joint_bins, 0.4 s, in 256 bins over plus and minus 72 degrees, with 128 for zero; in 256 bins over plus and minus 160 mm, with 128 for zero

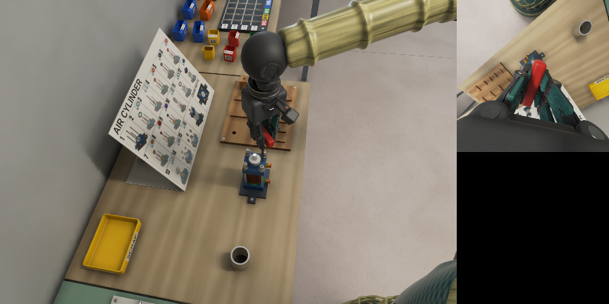R joints 161 30 38 106 -35 -79 74, 617 -163 274, 0 0 -100, 55 84 0, 16. Torso joints 453. Base. Camera 403 275 921, 33 -46 -83, -86 -51 -7

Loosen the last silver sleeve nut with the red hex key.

138 112 108 129 146 139 194 0 128 128 128 128
